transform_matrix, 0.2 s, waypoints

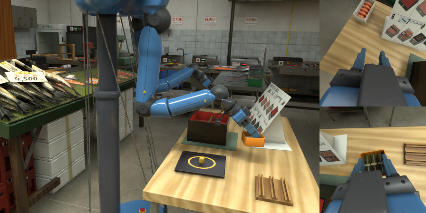R 477 -365 958, 67 -21 -71, -30 -95 0, 55. L 583 267 987, 70 -19 -69, -26 -97 0, 42. Base. Camera -146 -1347 1345, 21 95 -25, 98 -21 2
right matrix: 0.678 -0.297 0.672 0.477 -0.209 -0.955 -0.211 -0.365 0.704 0.002 -0.710 0.958; gripper: 0.055
left matrix: 0.669 -0.262 0.696 0.583 -0.181 -0.965 -0.189 0.267 0.721 0.000 -0.693 0.987; gripper: 0.042
base: 0.000 0.000 0.000

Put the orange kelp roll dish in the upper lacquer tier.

right matrix: 0.699 0.143 0.701 0.437 0.102 -0.990 0.100 -0.265 0.708 0.002 -0.706 0.988; gripper: 0.058
left matrix: 0.668 -0.265 0.696 0.583 -0.186 -0.964 -0.189 0.267 0.721 -0.003 -0.693 0.987
base: 0.000 0.000 0.001
